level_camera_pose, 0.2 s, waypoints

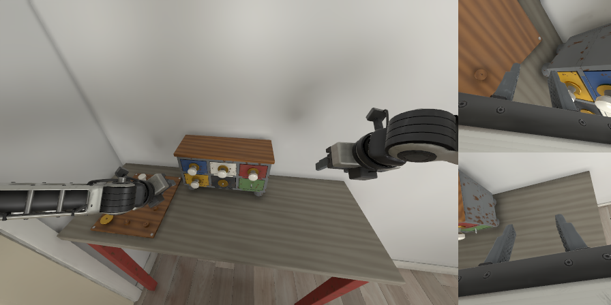R 282 290 306, 7 82 56, 99 0 -11, 62. L -223 437 356, 9 70 70, 80 -47 36, 44. Base. Camera 526, 0 62 79, 100 0 0
R570573326507582556599500489062 L444609339509570570580453536044 B500500500

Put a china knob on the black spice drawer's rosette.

R570573327 L434609345507584554574459553044
